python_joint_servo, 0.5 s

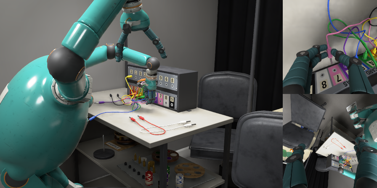R joints 108 128 -28 102 139 -115 -116, 280 -402 392, 24 25 -94, -83 55 -7, 126, tips 0 -75 146, 12 74 147, -12 74 147. L joints 122 65 -92 98 93 -94 -26, 536 250 57, -2 31 -95, -11 95 31, 6, tips 0 11 144, 12 -14 146, -12 -12 146. Torso joints 365. Base. Camera -17 -1315 490, 30 92 -23, 95 -31 0
right.servo_j([1.880, 2.239, -0.493, 1.788, 2.427, -2.014, -2.025])
right.gripper.move(0.126)
right.move_thumb(0.000, -0.075, 0.146)
right.move_index(0.012, 0.074, 0.147)
right.move_middle(-0.012, 0.074, 0.147)
left.servo_j([2.123, 1.141, -1.601, 1.710, 1.618, -1.639, -0.451])
left.gripper.move(0.006)
left.move_thumb(0.000, 0.011, 0.144)
left.move_index(0.012, -0.014, 0.146)
left.move_middle(-0.012, -0.012, 0.146)
torso.move(0.365)
base.move(0.000, 0.000, 0.000)

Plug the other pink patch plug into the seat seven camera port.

right.servo_j([1.876, 2.244, -0.496, 1.789, 2.429, -2.010, -2.030])
left.servo_j([2.088, 1.108, -1.603, 1.550, 1.586, -1.615, -0.577])
left.gripper.move(0.000)
left.move_thumb(0.000, -0.008, 0.134)
left.move_index(0.012, 0.001, 0.139)
left.move_middle(-0.012, 0.007, 0.138)
